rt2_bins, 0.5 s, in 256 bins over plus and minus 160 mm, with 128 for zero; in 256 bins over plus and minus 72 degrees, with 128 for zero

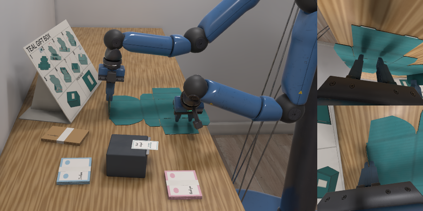R 672 -84 842, 8 0 -100, -100 -2 -8, 1. L 412 70 829, 2 -65 -76, 100 3 0, 36. Base. Camera 667 1430 1492, -11 -90 -41, -99 10 4

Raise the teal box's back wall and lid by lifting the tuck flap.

0 112 128 177 129 108 128 255 128 130 119 128 128 128 157 128 128 128
